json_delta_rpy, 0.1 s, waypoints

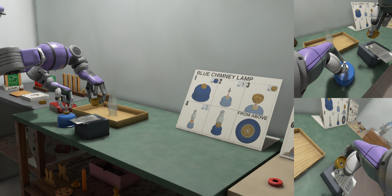R 671 -250 152, 2 2 -100, 73 -68 1, 44, tips 15 15 124, 23 74 125, 6 75 125, -11 43 56. L 546 -101 90, 10 -52 -85, -98 -22 1, 7, tips 15 -31 124, 16 -62 126, 7 -44 66, -10 -42 59. Base. Camera 484 -1656 482, 28 93 -22, 96 -29 0

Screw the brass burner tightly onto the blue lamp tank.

{"right": {"position": {"x": -0.6, "y": 0.6, "z": 0.0}, "grip": 0.30, "thumb": {"thumb_x": 0.2, "thumb_y": 13.2, "thumb_z": -2.0}, "index": {"index_x": -0.5, "index_y": -6.8, "index_z": -1.1}, "middle": {"middle_x": -0.1, "middle_y": -7.8, "middle_z": -2.1}, "ring": {"ring_x": 0.0, "ring_y": 0.1, "ring_z": 0.0}}, "left": {"position": {"x": 0.0, "y": 0.0, "z": 0.1}, "grip": 0.12, "thumb": {"thumb_x": 0.0, "thumb_y": 4.1, "thumb_z": 0.0}, "index": {"index_x": -0.2, "index_y": -4.0, "index_z": -1.0}, "middle": {"middle_x": 0.0, "middle_y": -0.5, "middle_z": 2.9}, "ring": {"ring_x": 0.0, "ring_y": 2.1, "ring_z": 4.4}}, "base": {"forward": -0.1, "left": -1.3, "turn_left": 0.0}}
